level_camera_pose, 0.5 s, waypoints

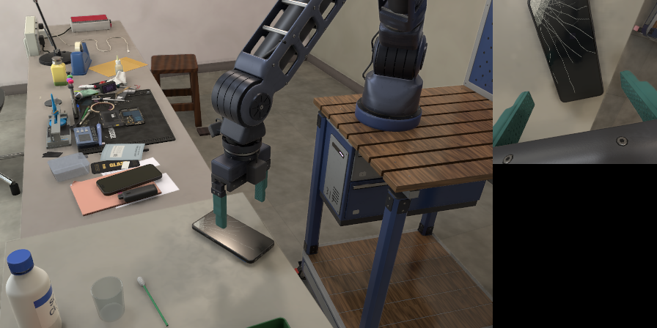R -1 522 699, 0 100 0, 66 0 76, 101. Camera 1459, 1 52 85, 100 -2 0
R500631425500600500566500576101

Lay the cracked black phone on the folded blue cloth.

R506619420500600500566500575101
